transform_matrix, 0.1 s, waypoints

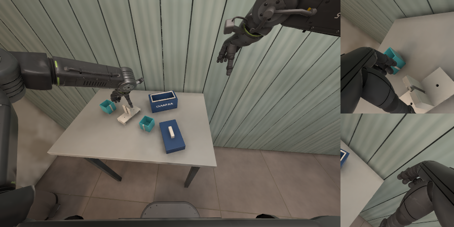R 534 -196 339, 0 0 -100, 100 0 0, 81, tips 13 -10 103, 18 89 104, 3 90 105, -11 90 102, -24 88 86. L 586 239 117, 0 0 -100, -56 -83 0, 81, tips 13 10 103, 17 -89 104, 3 -80 105, -11 -86 103, -23 -86 87. Base. Camera 133 -1 526, 67 0 -74, -1 -100 0
right matrix: 0.000 1.000 -0.002 0.534 1.000 0.000 0.000 -0.196 0.000 -0.002 -1.000 0.339; gripper: 0.081; thumb: 0.013 -0.010 0.103; index: 0.018 0.089 0.104; middle: 0.003 0.090 0.105; ring: -0.011 0.090 0.102; little: -0.024 0.088 0.086
left matrix: 0.827 -0.562 -0.003 0.586 -0.562 -0.827 -0.001 0.239 -0.002 0.003 -1.000 0.117; gripper: 0.081; thumb: 0.013 0.010 0.103; index: 0.017 -0.089 0.104; middle: 0.003 -0.080 0.105; ring: -0.011 -0.086 0.103; little: -0.023 -0.086 0.087
base: 0.000 0.000 0.000

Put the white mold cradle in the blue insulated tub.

right matrix: 0.000 1.000 -0.001 0.535 1.000 0.000 0.000 -0.196 0.000 -0.001 -1.000 0.339
left matrix: 0.827 -0.562 -0.004 0.587 -0.562 -0.827 -0.001 0.238 -0.003 0.003 -1.000 0.117; gripper: 0.061; index: 0.014 -0.089 0.104; middle: 0.005 -0.037 0.065; ring: -0.008 -0.032 0.058; little: -0.017 -0.031 0.055
base: 0.001 -0.001 0.000
